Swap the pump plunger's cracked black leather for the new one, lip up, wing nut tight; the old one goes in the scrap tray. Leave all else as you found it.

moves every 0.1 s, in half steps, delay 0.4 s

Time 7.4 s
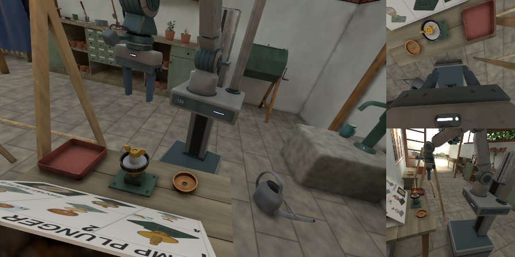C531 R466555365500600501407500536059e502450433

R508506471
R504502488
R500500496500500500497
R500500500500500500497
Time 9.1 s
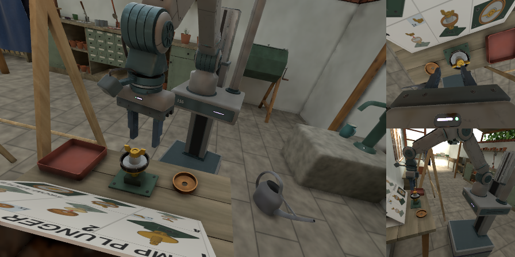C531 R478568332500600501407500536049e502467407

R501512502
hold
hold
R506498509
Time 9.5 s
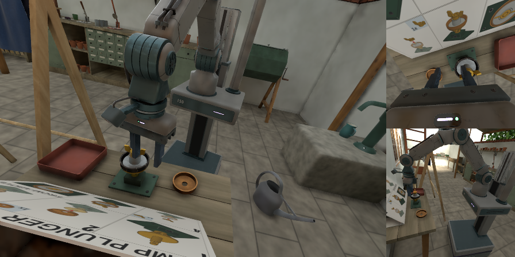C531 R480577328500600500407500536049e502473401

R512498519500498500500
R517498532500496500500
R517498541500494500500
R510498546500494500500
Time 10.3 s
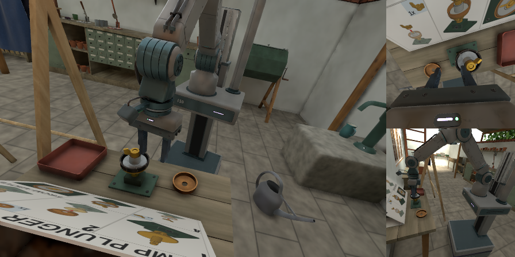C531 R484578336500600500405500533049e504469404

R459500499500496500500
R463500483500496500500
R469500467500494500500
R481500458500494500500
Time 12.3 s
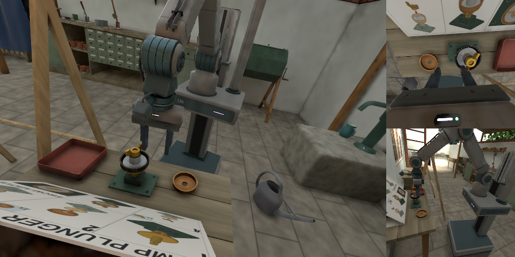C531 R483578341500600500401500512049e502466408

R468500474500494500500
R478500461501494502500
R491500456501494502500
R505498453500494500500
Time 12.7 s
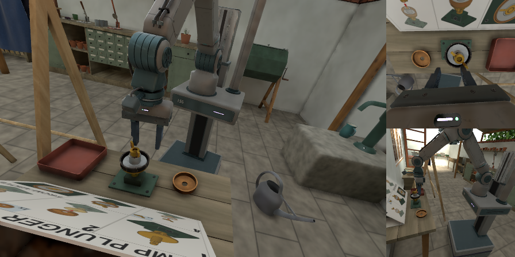C531 R476578344500600500400500508049e498465410

R517498456498494501500
R528500467498494501500
R536500483498494501500
R539498499498494501500
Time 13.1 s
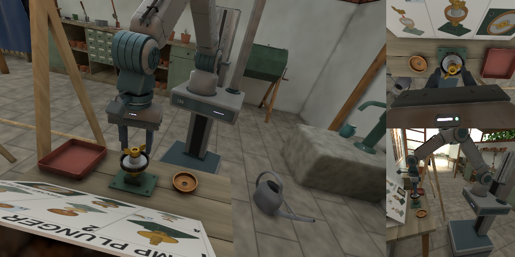C531 R472578336500600501400500503049e495470406

R539498510500494500500
R534498525499494498500
R524500538499494498500
R509500548500494500500
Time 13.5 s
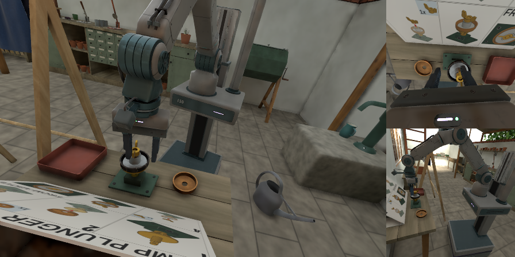C531 R478577330500600500400500499050e497473403

R498500548500494500500
R486498545502496499500
R475498538502496499500
R464500523500494500500
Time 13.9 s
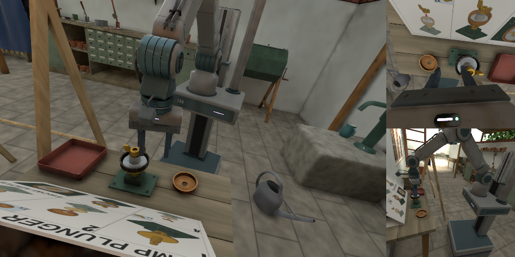C531 R484577336500600499400500494049e500469406

R460500508500494500500
R461498494501494502500
R463498483501496502500
R475500469500496500500
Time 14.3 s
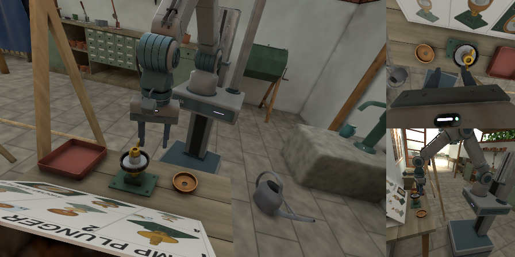C531 R481577345500600500401500490049e499464411

R487500458500494500500
R500500452500494500500
R512500454498494501500
R524500464500494500500
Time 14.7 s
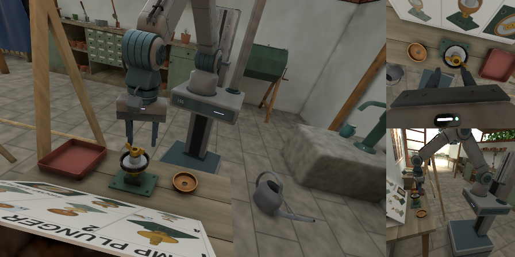C531 R473577343500600500401500486049e495466411

R534498478500494500500
R540500492500494500500
R539500506498494501500
R534500521500494500500
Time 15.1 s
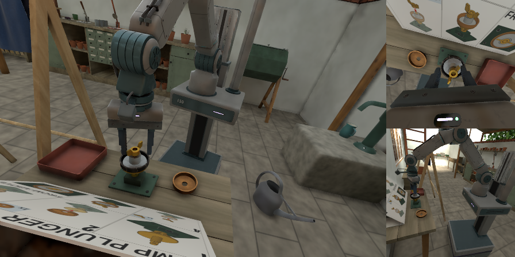C531 R473577334500600500402500482049e494471406

R528498532500494500500
R515498542500494500500
R500498548500494500500
R485500549500496500500
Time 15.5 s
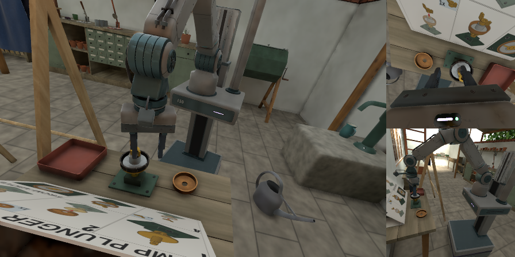C531 R481577333500600500403500477050e497471405

R477500544502496499500
R467500531502494499500
R460498512500494500500
R459500499500496500500
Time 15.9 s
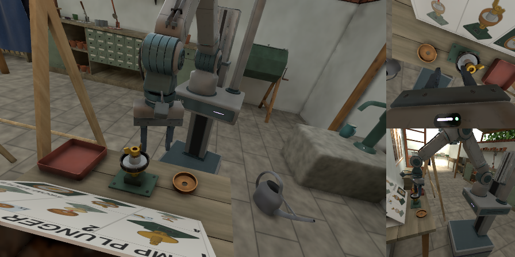C531 R483577341500600499404499473049e498466410

R462500487500494500500
R470500473500494500500
R480500463500496500500
R495500457501496502500
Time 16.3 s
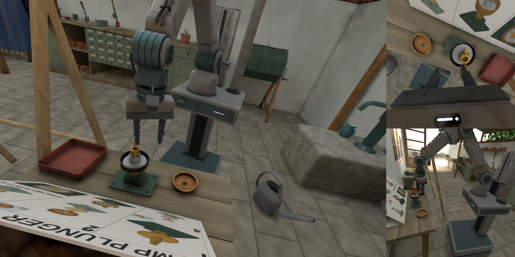C531 R477577346500600500405500468049e495463413

R511500457499494503500
R525498460498494501500
R532498468500494500500
R532500483500494500500
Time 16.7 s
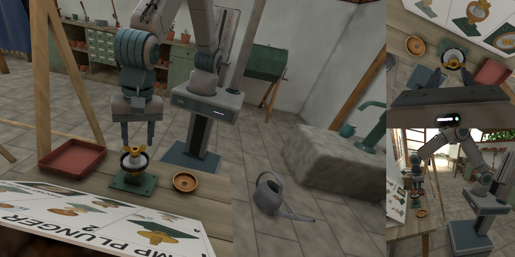C531 R471577341501600500406501465049e492467411

R524502501
R490504517
R458510524500498500497
R456512520
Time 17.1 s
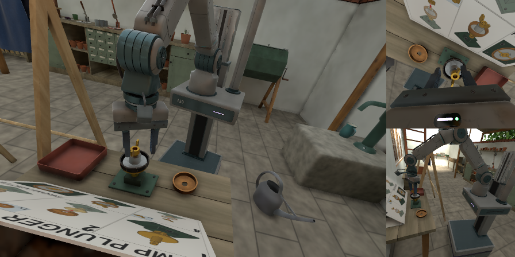C531 R476576333500600500408500461049e493471406

R475514512
hold
R496502502
R498500501500500500460
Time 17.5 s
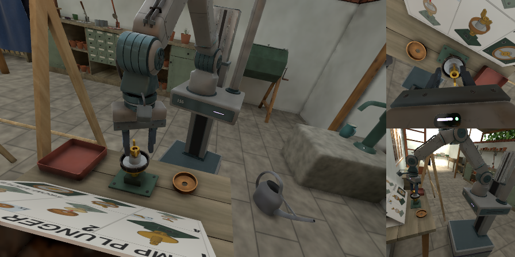C531 R473578336500600500409500459046e492470407

R500500500500500500460
R499500498500500500477
hold
hold
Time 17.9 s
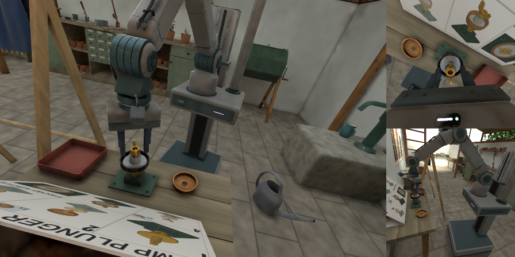C531 R471579337500600500409500459032e490471407

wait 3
R499500498500466500500
R499500498498428501500
R499500498498406501500
R497500499498394501500
R497498499498390501500
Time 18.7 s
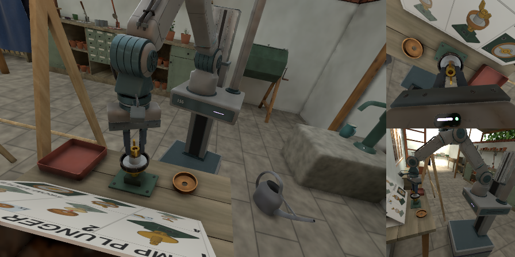C531 R471579338500600500410500457023e490471407

R497498497498390501500
R497498497498388501500
R498498496498394501500
R498494496498418501500
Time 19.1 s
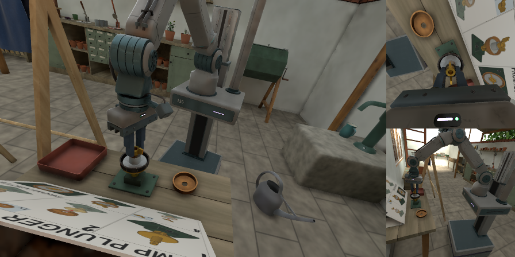C531 R471579338500600500460500408023e485472409

R498490496496448502500
R498490496496474502500
hold
hold
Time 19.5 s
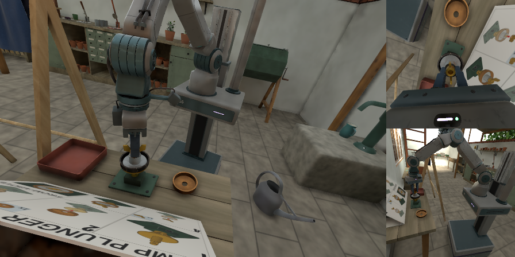C531 R471579338500600501536501407023e477474412

hold
R498488501500506500500
R496476502500512500500
R485470500500522500500
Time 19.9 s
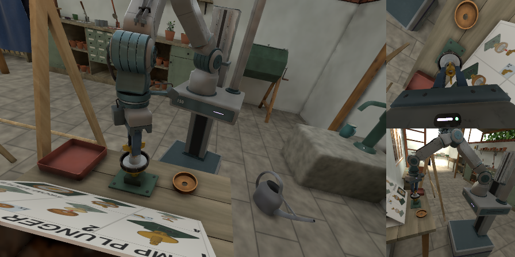C531 R471578337500600500551500414023e475474413

R471474499502532499500
R457486496502536499500
R448496495500536500500
R446506494500536500500
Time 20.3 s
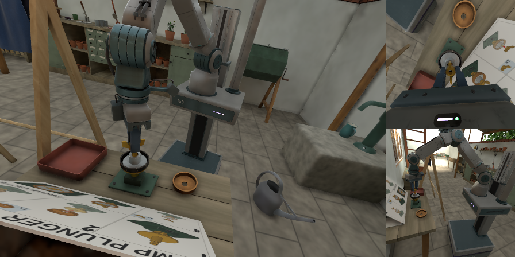C531 R470575337500600499546499411023e476473414

R450512494500536500500
R457518496500536500500
R462522496500536500500
R466526496500538500500
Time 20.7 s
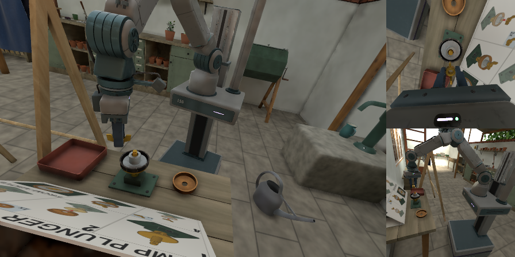C531 R460572336500600500521500402023e475473414

R471532497500538500500
R477536496500536500500
R482542499500536500500
R487546499500536500500
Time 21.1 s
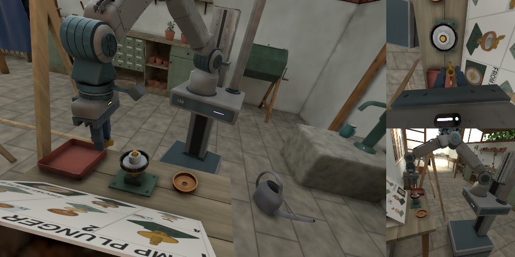C531 R451576335500600500494500400023e473478412

R491550499500536500500
R496554500500536500500
R498556501500534500500
R500552500500524500500
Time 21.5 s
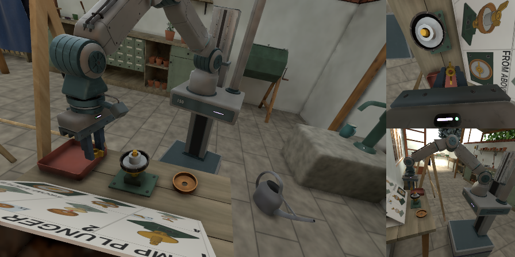C531 R447585335500600500467500406023e471483408

R500548500500512500500
R500542500498504501500
R500540500498502501500
R500532500
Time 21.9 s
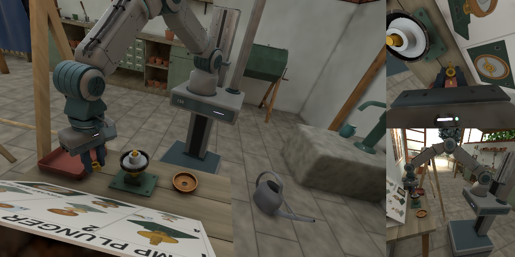C531 R446596335500600500444500417023e471488404

R500524500500500500519
R501512502
hold
hold
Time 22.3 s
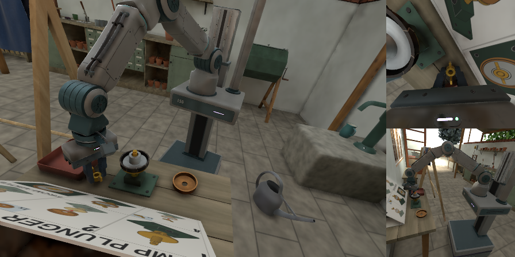C531 R446606335500600500441500419023e470494401

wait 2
R500486500
R500470500
R500458500
R500452500502502499500
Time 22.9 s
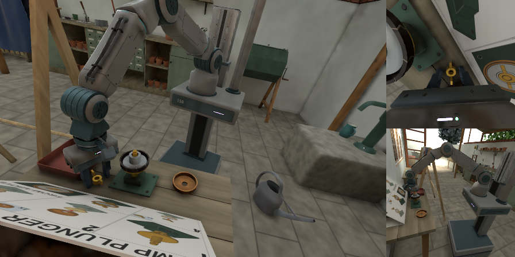C531 R446608335500600500441500419042e470496400

R500450500502510499500
R500446500500520500500
R503442501500530500500
R504440500500536500500
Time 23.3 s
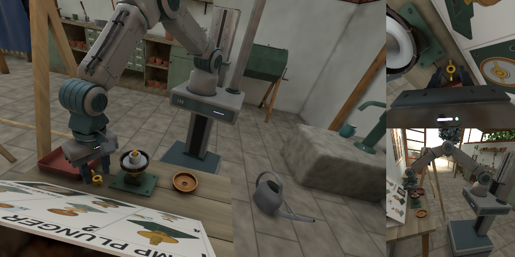C531 R446603335500600500441499419042e471492402

R509442501500536500500
R516446502502536499500
R523454504502538499500
R531460502500538500500
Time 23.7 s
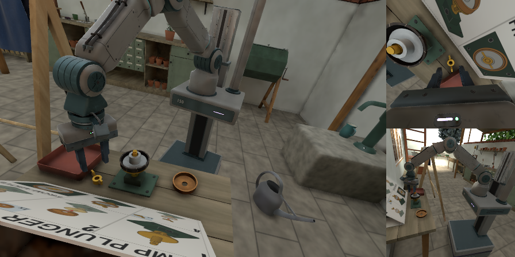C531 R446591335500600500430500428042e473486404

R536466503500536500500
R541472505499536498500
R548482506501536497500
R554486506500536500503
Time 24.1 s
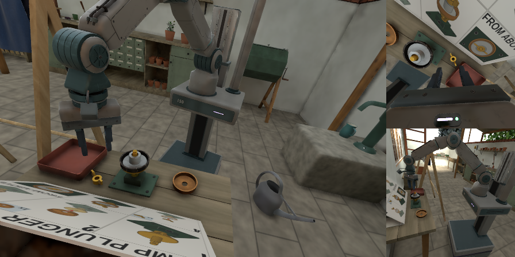C531 R449580335500600500413500450042e479479406

R559494506500536500500
R557504507502536499500
R543520504502534499500
R527534502500530500500
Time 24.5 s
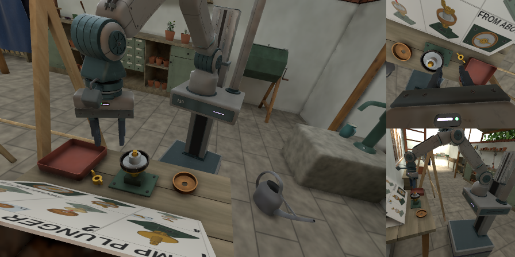C531 R458573336500600500403500476042e486472408

R512542502500518500500
R503542501
R500534500
R500526500
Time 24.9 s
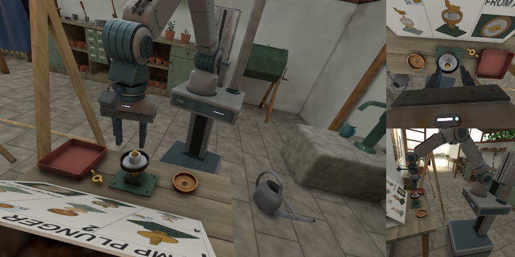C531 R469574337500600500400500503045e494469408

hold
R500504500
hold
R500500500500500500460
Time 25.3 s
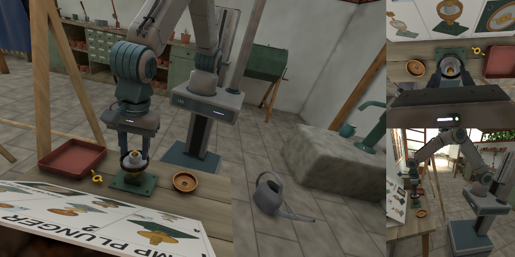C531 R471583337500600500401500511045e494472404

R500500500500500500460
R500500500500500500460
hold
hold
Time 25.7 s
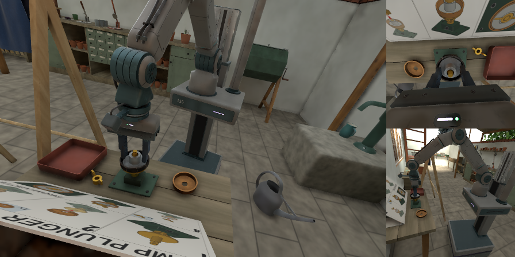C531 R471585337500600500401500511045e494473404

hold
R500486500
R500470500
R500456500
R502448499
R504444500
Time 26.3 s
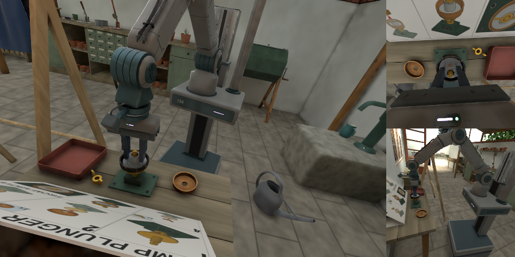C531 R471585337500600500401500511030e494473404

R514444497
R541462490
R569480485
R589492481
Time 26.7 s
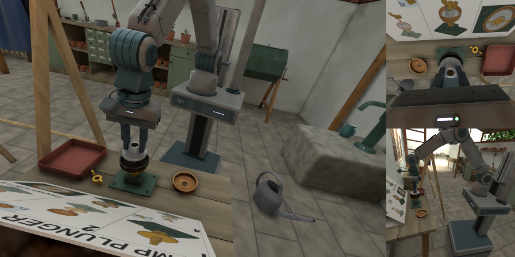C531 R471575337500600500401500511030e495470407

R599496477
R602498476
R602500476
R601504476
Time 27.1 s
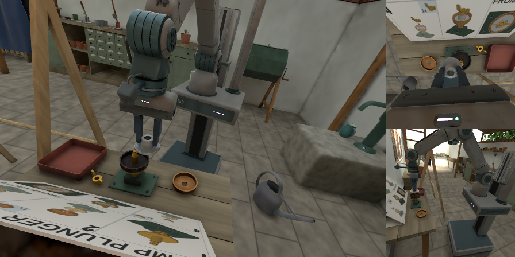C531 R481568335500600500401500511030e500466409

R599514477
R589538479499500498500
R575562483
R551582488
